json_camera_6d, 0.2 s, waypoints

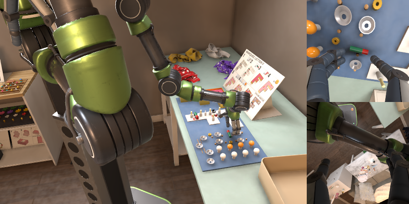R -205 -111 444, 9 82 56, 89 19 -42, 126, tips 0 -75 146, 12 74 147, -12 74 147. L 420 147 1301, 10 84 54, -18 -52 84, 57, tips 0 38 145, 12 -37 147, -12 -36 147. Base. Camera 1736, -9 -82 -56
{"right": {"position": [-0.205, -0.111, 0.444], "rotation": [0.452, -0.535, 0.713, 0.887, 0.188, -0.421], "gripper": 0.126, "thumb": [0.000, -0.075, 0.146], "index": [0.012, 0.074, 0.147], "middle": [-0.012, 0.074, 0.147]}, "left": {"position": [0.420, 0.147, 1.301], "rotation": [-0.978, 0.181, -0.102, -0.183, -0.517, 0.836], "gripper": 0.057, "thumb": [0.000, 0.038, 0.145], "index": [0.012, -0.037, 0.147], "middle": [-0.012, -0.036, 0.147]}, "base": [0.000, 0.000, 0.000]}

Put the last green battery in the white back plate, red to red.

{"right": {"position": [-0.204, -0.111, 0.444], "rotation": [0.452, -0.535, 0.713, 0.887, 0.188, -0.422], "gripper": 0.126, "thumb": [0.000, -0.075, 0.146], "index": [0.012, 0.074, 0.147], "middle": [-0.012, 0.074, 0.147]}, "left": {"position": [0.421, 0.152, 1.310], "rotation": [-0.978, 0.181, -0.100, -0.181, -0.517, 0.836], "gripper": 0.058, "thumb": [0.000, 0.037, 0.146], "index": [0.012, -0.036, 0.147], "middle": [-0.012, -0.037, 0.147]}, "base": [0.000, 0.000, -0.001]}
